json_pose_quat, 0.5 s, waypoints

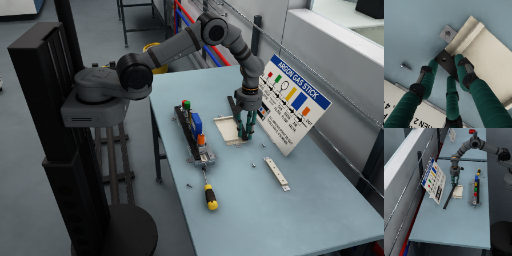R 623 83 31, 2 -4 -100, -100 -9 -1, 34. Base. Camera 404 -993 846, -1 81 -59, 100 1 0
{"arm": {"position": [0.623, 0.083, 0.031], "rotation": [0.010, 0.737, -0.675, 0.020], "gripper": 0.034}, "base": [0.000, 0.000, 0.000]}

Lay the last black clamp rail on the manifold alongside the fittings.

{"arm": {"position": [0.572, 0.035, 0.064], "rotation": [0.006, 0.752, -0.660, 0.011], "gripper": 0.000}}
